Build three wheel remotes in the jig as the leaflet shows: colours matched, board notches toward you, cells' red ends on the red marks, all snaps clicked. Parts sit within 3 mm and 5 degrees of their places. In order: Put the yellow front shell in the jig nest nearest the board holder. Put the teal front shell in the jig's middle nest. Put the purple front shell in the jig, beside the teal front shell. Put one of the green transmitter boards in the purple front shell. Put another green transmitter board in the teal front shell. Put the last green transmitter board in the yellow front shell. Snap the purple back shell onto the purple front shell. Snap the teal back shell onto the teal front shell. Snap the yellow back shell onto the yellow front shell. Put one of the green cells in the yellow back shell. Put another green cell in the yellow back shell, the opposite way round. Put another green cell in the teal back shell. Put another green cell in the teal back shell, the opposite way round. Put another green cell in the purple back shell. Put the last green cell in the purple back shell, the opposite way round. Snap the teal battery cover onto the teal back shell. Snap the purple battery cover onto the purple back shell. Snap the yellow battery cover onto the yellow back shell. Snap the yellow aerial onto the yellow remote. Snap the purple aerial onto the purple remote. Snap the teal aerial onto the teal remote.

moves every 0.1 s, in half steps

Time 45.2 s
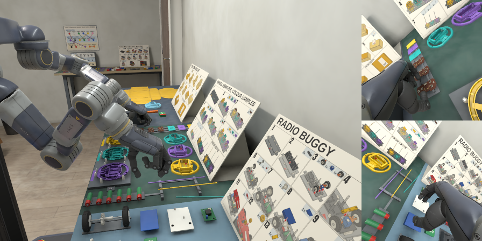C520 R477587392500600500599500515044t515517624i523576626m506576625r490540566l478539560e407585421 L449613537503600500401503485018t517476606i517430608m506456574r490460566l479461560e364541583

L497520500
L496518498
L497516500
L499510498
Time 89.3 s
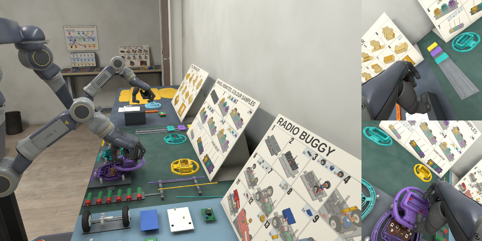C520 R452605436503600501598497517022t516521607i517572608m506545563r490543556l478542551e364598406 L452587558500600500401500485024t516480606i516426608m506456574r490460566l478461560e373589539

R427516486
R448516492502500499500
R472520495
R489522496
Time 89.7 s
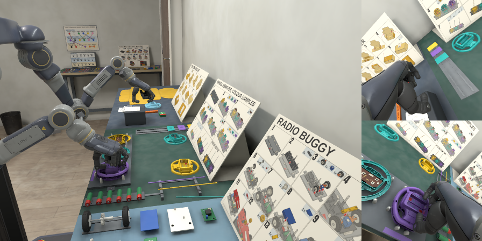C520 R440609433504600503598496517022t516521607i517572608m506545563r490543556l478542551e349595400 L452587558500600500401500485024t516480606i516426607m506456574r490460566l478461560e373589539

R497522497
R499520498
R499526498
R499530498
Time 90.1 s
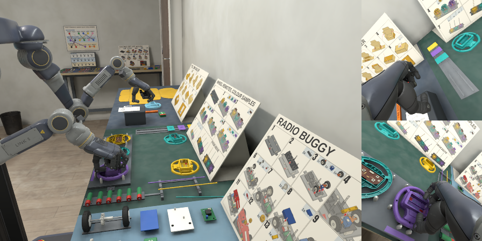C520 R440611433505600503598494517022t516521606i517572606m506545563r490543556l478542551e347594399 L452587558500600500401500485024t516480606i516426607m506456574r490460566l478461560e373589539

R499528498
hold
hold
R497512497 L502500499
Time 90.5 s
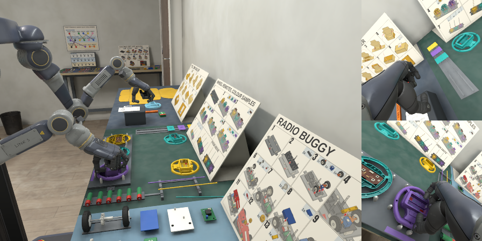C520 R440612433506600503598494517023t517521606i517572605m506545563r490543556l478542551e346594399 L452587558500600500401500485024t516480606i516426607m506456574r490460566l478461560e373589539

R497498497
R496484498
R496474498
R497478500
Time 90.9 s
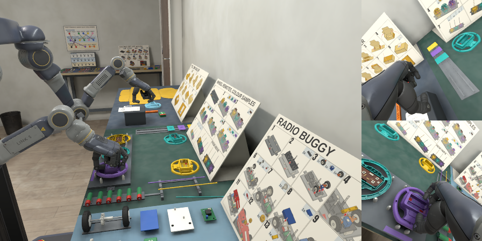C520 R440608433504600503598496517022t517521607i517571607m506545563r490543556l478542551e349595400 L452587558500600500401500485024t516480606i516426607m506456574r490460566l478461560e373589539

hold
hold
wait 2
R499502498502502499500
R497506497503502497500
